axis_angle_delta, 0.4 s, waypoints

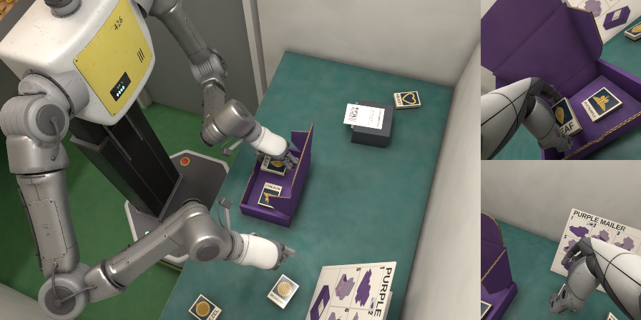R 592 -234 191, 1 34 -94, 100 -1 1, 42, tips 12 11 130, 16 91 132, 7 47 80, -11 43 71. L 489 33 81, -1 6 -100, -100 -5 1, 70, tips 11 -7 134, 26 -93 136, 7 -93 135, -11 -47 60. Base. Camera 752 -485 1188, -29 39 -87, 91 39 -13

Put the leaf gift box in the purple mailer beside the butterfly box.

right position: 0.0 0.1 0.0; rotation: -0.67 -0.74 0.07 0.1; gripper: 4.3; thumb: -0.1 -0.1 0.0; index: 0.0 0.0 0.0; middle: 0.0 0.0 0.0; ring: 0.0 0.0 0.0
left position: 0.4 0.2 -5.5; rotation: -0.63 -0.77 0.06 0.4; gripper: 5.5; thumb: -0.1 -1.0 0.0; index: 0.0 0.5 0.0; middle: 0.0 0.5 0.0; ring: 0.0 0.0 0.0
base: 0.0 0.0 0.0
